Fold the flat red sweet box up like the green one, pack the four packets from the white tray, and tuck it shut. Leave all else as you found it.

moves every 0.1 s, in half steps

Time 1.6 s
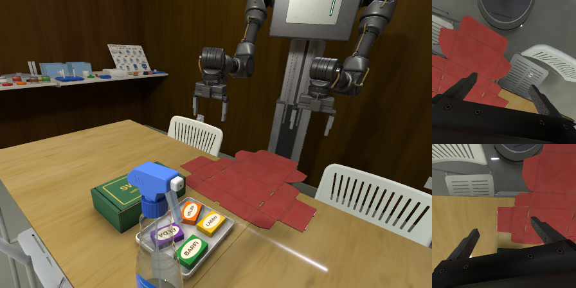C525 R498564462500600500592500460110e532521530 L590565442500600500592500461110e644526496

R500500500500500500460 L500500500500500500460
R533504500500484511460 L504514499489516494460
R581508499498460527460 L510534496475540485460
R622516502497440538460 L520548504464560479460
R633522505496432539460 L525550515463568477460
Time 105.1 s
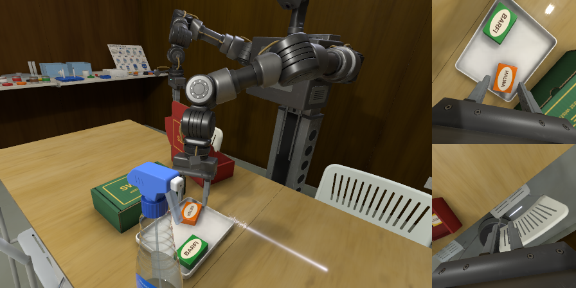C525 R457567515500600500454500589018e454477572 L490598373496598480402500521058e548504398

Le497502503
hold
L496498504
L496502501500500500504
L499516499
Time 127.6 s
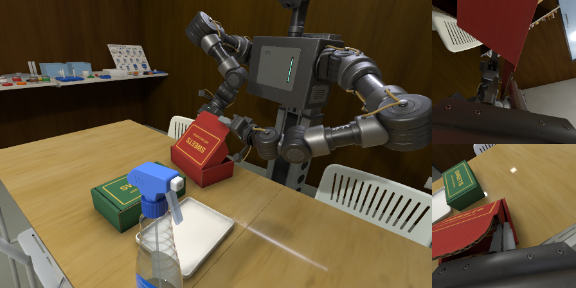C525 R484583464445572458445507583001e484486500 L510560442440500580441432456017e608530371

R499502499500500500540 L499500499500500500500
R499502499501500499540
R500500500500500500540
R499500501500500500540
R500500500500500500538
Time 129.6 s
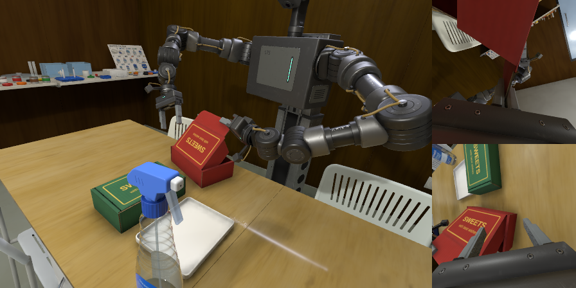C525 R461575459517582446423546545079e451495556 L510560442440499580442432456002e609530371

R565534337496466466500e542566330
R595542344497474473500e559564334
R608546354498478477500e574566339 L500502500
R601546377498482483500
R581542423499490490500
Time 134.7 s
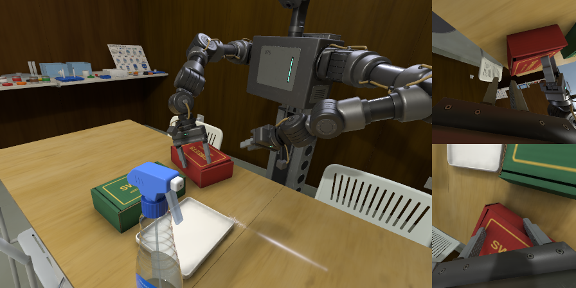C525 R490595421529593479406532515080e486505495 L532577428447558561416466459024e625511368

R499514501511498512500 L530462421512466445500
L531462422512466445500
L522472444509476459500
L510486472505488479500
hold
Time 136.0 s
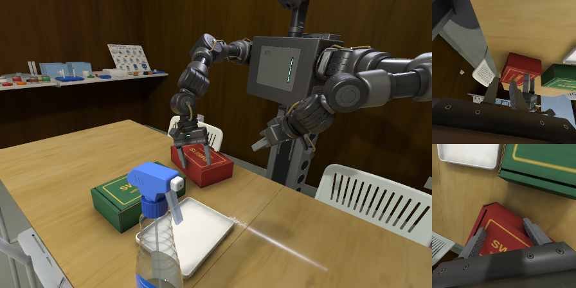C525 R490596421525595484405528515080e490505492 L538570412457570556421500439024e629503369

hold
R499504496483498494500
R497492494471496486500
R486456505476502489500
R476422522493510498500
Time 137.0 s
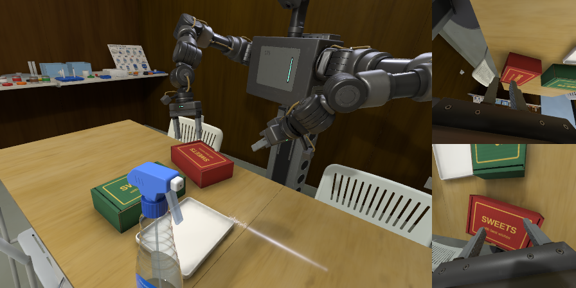C525 R479577442514596476413523544079e469487515 L538570412457570556421500439024e629503369

R458458607519544512500
R459458609521544514500
R460458607522544512500
R459460609522544512500
R461462602519542512500
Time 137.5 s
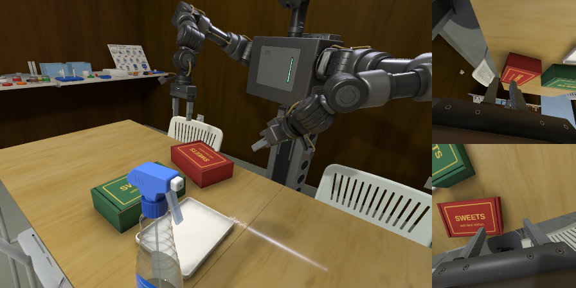C525 R469567468496599490434505575079e465474530 L538570412457570556421500439024e629503369

R473476568514530509500
hold
R498500504
hold
hold
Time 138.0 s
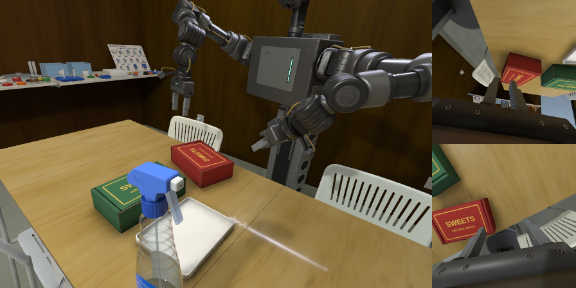C525 R467565474493600495441500581079e464471534 L538570412457570556421500439024e629503369

R500500503
hold
hold
hold
hold
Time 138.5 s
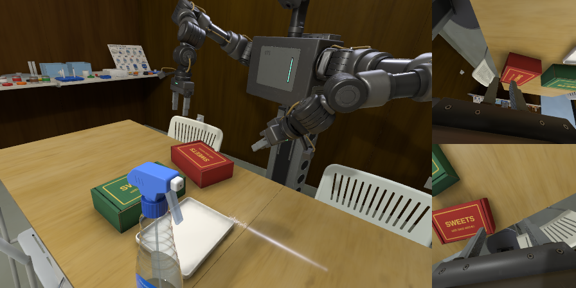C525 R467565474493600495441500581079e464471534 L538570412457570556421500439024e629503369

hold
hold
hold
hold
hold
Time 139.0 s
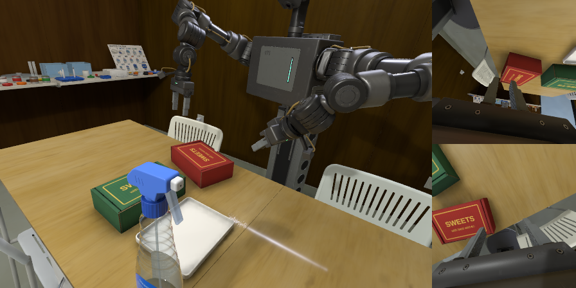C525 R467565474493600495441500581079e464471534 L538570412457570556421500439024e629503369

done
